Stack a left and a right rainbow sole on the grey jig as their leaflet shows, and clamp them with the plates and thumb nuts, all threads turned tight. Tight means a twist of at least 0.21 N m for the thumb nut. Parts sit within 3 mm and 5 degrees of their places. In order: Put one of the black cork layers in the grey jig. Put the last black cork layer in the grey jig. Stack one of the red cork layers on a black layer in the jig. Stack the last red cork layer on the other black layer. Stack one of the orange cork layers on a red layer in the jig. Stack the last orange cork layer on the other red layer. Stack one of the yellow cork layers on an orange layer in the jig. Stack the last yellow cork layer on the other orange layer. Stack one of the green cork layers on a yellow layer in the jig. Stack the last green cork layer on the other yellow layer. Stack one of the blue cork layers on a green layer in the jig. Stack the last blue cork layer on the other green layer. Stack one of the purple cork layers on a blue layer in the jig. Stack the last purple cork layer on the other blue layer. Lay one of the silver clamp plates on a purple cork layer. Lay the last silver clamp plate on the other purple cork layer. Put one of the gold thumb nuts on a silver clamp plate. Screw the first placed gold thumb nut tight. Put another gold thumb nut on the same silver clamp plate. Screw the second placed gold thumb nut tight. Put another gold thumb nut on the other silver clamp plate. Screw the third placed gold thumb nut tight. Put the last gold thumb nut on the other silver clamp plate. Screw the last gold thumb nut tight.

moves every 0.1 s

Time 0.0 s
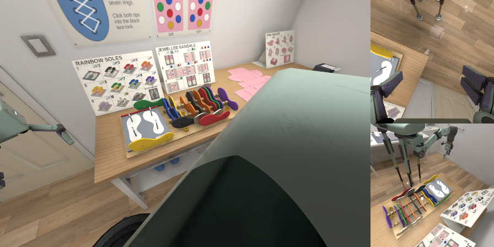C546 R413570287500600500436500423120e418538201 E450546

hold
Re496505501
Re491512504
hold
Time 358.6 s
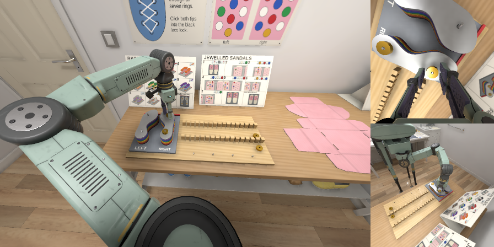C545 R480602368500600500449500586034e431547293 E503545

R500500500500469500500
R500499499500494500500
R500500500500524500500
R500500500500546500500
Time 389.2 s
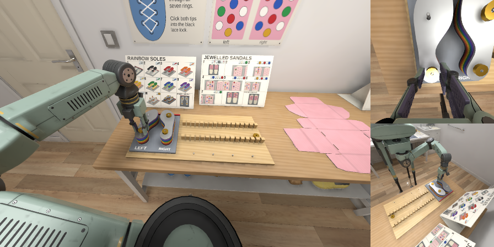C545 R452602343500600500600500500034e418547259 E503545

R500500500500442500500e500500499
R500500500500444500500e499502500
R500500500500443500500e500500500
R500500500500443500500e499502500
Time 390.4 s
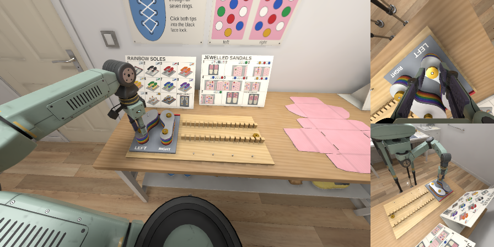C545 R452602343500600500423500564030e419546259 E503545

R500501500500495500500
R500500500500524500500
R500500500500546500500
R500500500500554500500e494521506
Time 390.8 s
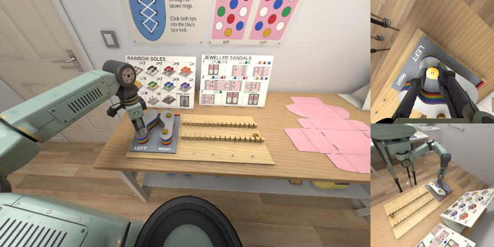C545 R452602342500600500456500590025e417550259 E503545

R500500500500557500500
R500499501500557500500
R500499501500557500500e499504502
R500499501500558500500
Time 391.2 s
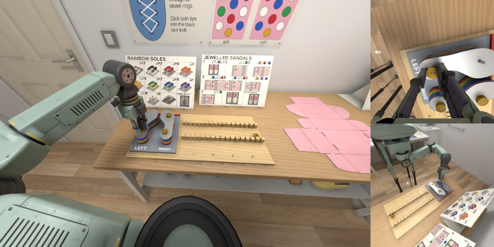C545 R452602342500600500538500593025e415557261 E503545

R500499501500557500500e499503501
R500499501500556500500e501497500
R500499501500557500500
R500499501500557500500e501496500
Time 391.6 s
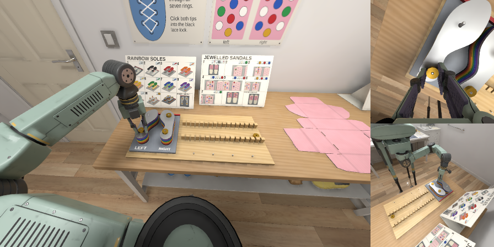C545 R451602342500600500594500535025e415558261 E503545

R501499501500557500500e501497501
R501499501500557500500e500501501
R501499501500556500500e501498501
R501499501500556500500
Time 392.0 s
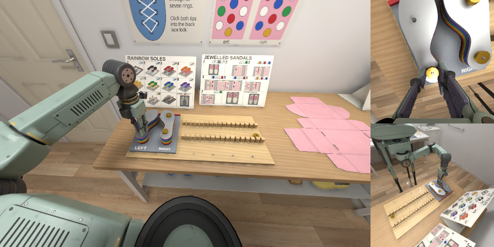C545 R451602342500600500589500453025e415557261 E503545

R501499501500557500500e501495499
R501499501500557500500
R501499500500556500500e501496500
R501499500500558500500e501496500
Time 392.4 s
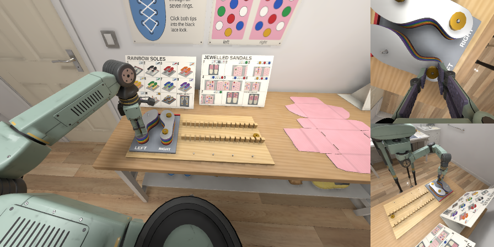C545 R451602343500600500525500403025e415557261 E503545

R501499500500558500500
R501499500500557500500e500499499
R501499500500556500500e500498498
R501499499500557500500e501497499
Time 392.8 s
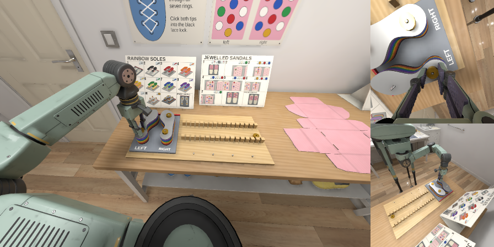C545 R451602343500600500445500417025e415557261 E503545

R501499499500557500500e500500499
R501499499500557500500
R500499499500557500500e500499499
R500499499499557500500e501497501
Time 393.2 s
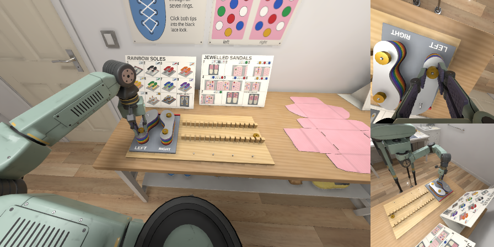C545 R452602343500600501401500485025e415558261 E503545

R500499500499553500500
R500499500500535500500
hold
hold
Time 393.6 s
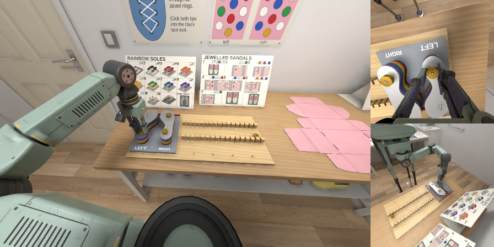C545 R452602343500600500403500526025e415560262 E503545

R500499500500500500500
R500499500500500500510
R500499500500498500509
R500499500500493500500
R500500500500474500500
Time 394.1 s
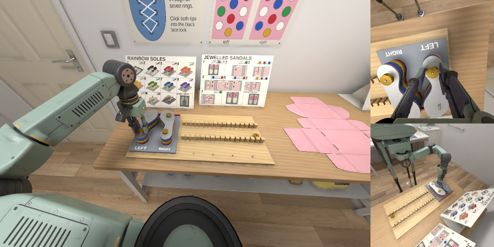C545 R452602343500600500402500522034e415559262 E503545

R500501500500454500500e503484495
R500500500500445500500
R500500499500443500500
R500500499500443500500
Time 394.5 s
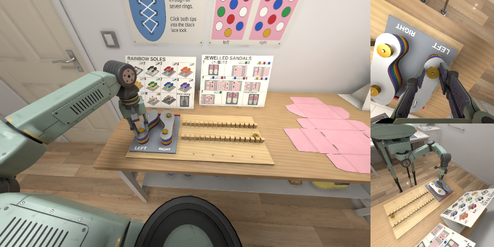C545 R452602343500600500413500451034e416553260 E503545

R499500500500442500500
R500499500500443500500e503491497
R500500500500443500500
R500500501501443500500e499503500
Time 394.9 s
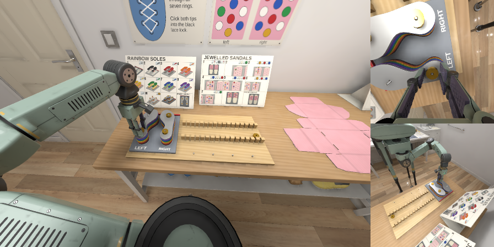C545 R452602342500600500479500402034e418547259 E503545

R500499500501443500500
R500500500500444499500e499501499
R500500500500443500500e500500500
R500500500500443500500e499504501
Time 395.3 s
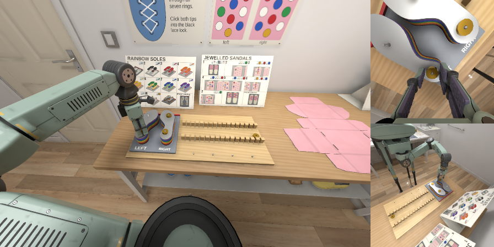C545 R451602343500600500559500419034e418548259 E503545

R500500500500444500500e500501500
R500500500500442500500e499502500
R500500500500444500500e499501500
R500500500500444500500e501497499
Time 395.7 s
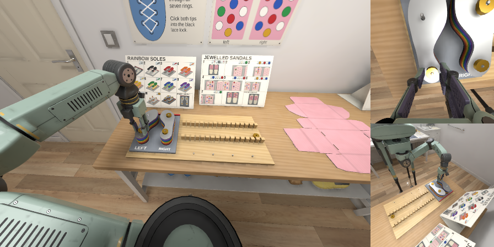C545 R452602343500600500599500488034e418548259 E503545

R500500500500442500500e500499499
R500500500500443500500e500499499
R500500500500444500500e499502500
R500500500500443500500e500501500
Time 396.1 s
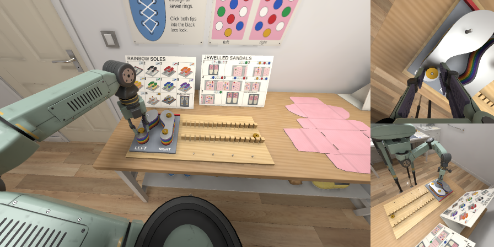C545 R451602343500600500574500567034e418548259 E503545

R501500500500444500500e499503501
R500500500500443500500
R500500500500443500500e500500500
R500500500500443500500e500500500
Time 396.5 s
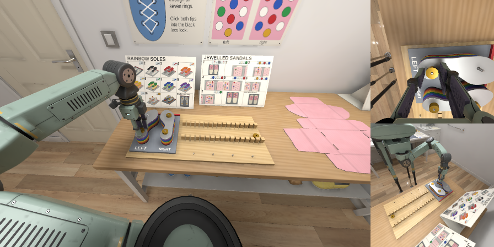C545 R451602343500600500501500600034e418547259 E503545

R500500500500443500500
R500500500500443500500e502494499
R500500500500448500466e501499500
R500501500500469500500
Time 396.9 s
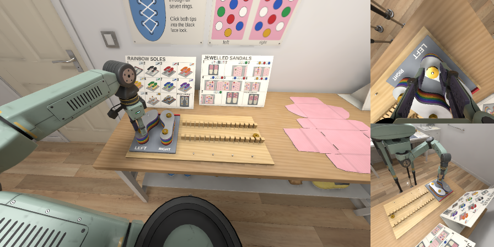C545 R452602343500600500428500569034e419545259 E503545

R500500500500494500500
R500499500500524500500
R500499500500546500500
R500499500500555500500
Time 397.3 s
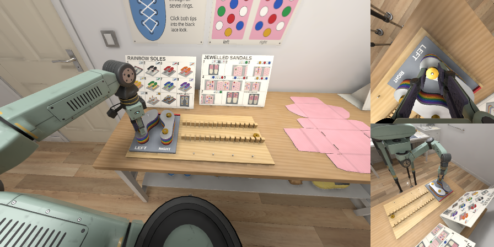C545 R451602342500600500446500584025e418548259 E503545

R501499501500558500500e493522506
R501499501500558500500
R501499500500558500500
R501499500500557499500e498509503
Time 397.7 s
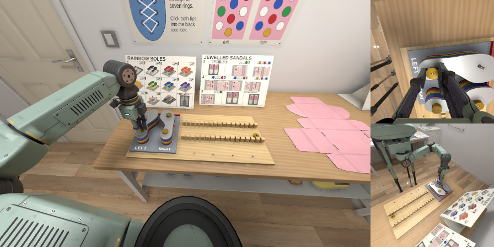C545 R451602342499600500527500596025e416556261 E503545

R501499500500557499500e499503500
R501499500500556500500e500502502
R501499500500557500500e501497500
R501499500500558500500
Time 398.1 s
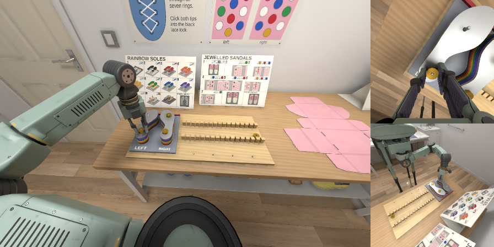C545 R451602343500600500590500544025e415557261 E503545

R501499500500557500500e501496499
R501499500500556500500e501497500
R501499500500556500500e500501502
R501499500500557500500e500499500
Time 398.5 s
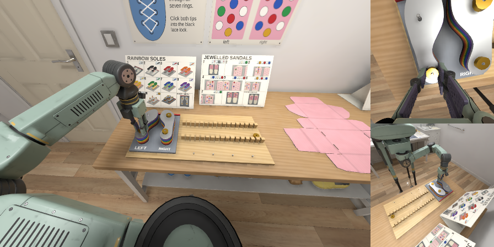C545 R451602343500600500593500463025e415557261 E503545

R500499500500557500500
R500499500500557500500e501496500
R500499500500557500500
R500499500500556500500e500502501
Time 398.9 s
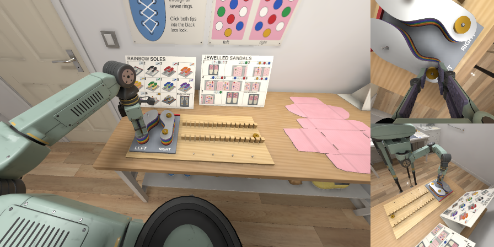C545 R451603343500600500534500406025e415558261 E503545

R500499500500556500500e501497499
R500499500500557500500
R500499500500557500500e501495499
R500499500500558500500
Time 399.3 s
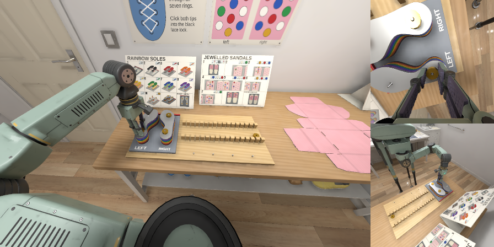C545 R452602342500600500454500411025e415557261 E503545

R500499500501557500500e500502501
R500498501500557500500e500498499
R500498501500558500500
R500498501501556500500e498510503
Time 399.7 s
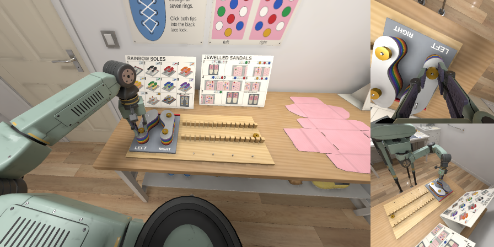C545 R451602342500600500403500475025e415558262 E503545

R500498501501554500500
R500498501501534500500
R500498501500512500500
hold
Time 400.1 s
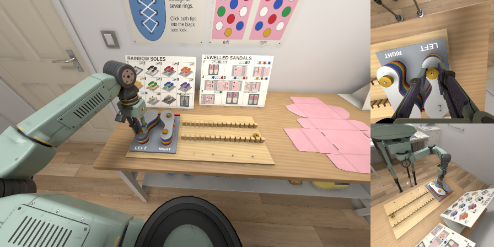C545 R452602342500600500403500526025e414562263 E503545

hold
R500499501501498500510
R500499501501492500509
R500499501500473500500
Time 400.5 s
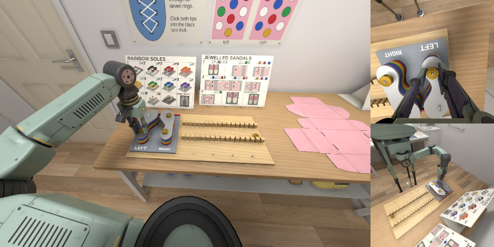C545 R452602343500600500402500522030e414562263 E503545

R500500500500454500500
R500500500500445500500
R500500499500443500500e504480493
R500500500500444500500
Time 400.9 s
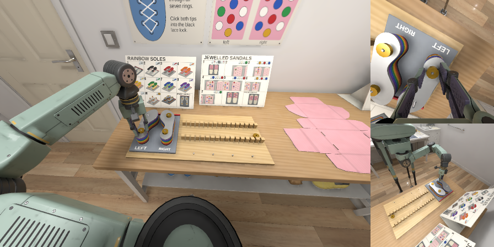C545 R451602343500600500413500451034e416555261 E503545

R500500500501443500500
R500500500501442500500
R500500499500443499500e504488496
R500500500500443499500e502495499
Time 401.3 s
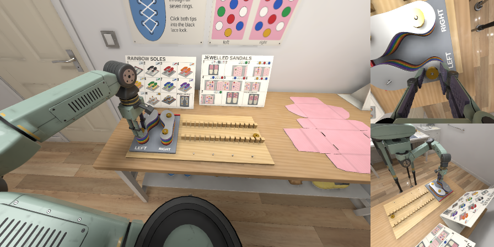C545 R451602343500600500479500402034e418548259 E503545

R500500501500444500500e499502500
R500499500500443500500e499502500
R500500500500443500500e501497499
R500500500500443500500e500500499
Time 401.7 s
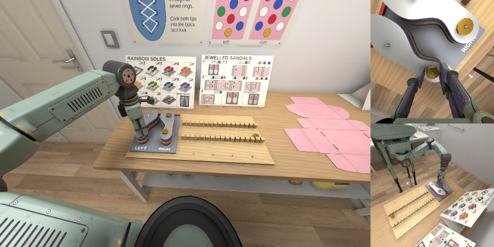C545 R451602343500600500558500418034e418548259 E503545

R501500500500442500500e500500500
R501500500500442500500e499503500
R500500500500444500500
R500500500500444500500e499502500
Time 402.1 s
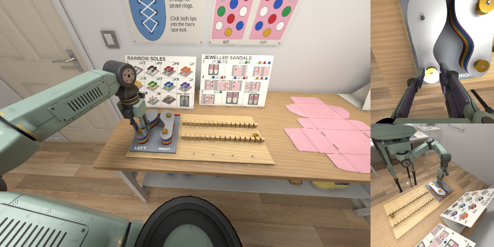C545 R452602343500600500599500489034e418547259 E503545

R499499500500443500500
R500500500500443500500e498504500
R500500500500448500466e499502500
R500501500500468500500
